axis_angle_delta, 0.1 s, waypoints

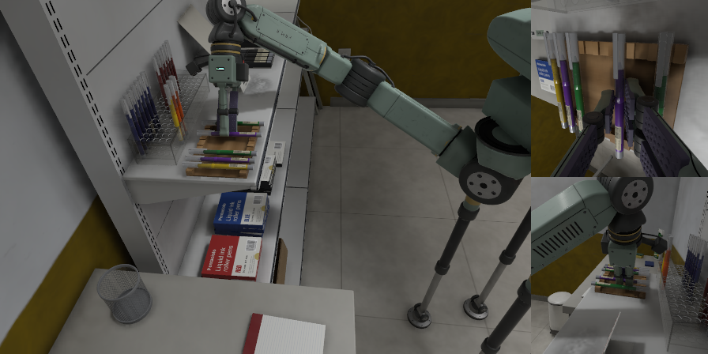R 792 -155 259, 17 51 -85, -25 -81 -53, 11. Base. Camera 786 532 728, -8 -73 -68, -98 17 -7

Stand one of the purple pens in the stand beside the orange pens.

position: 0.1 -0.2 1.2; rotation: 0.34 -0.52 0.78 0.2; gripper: 0.8
base: 0.0 0.0 0.0
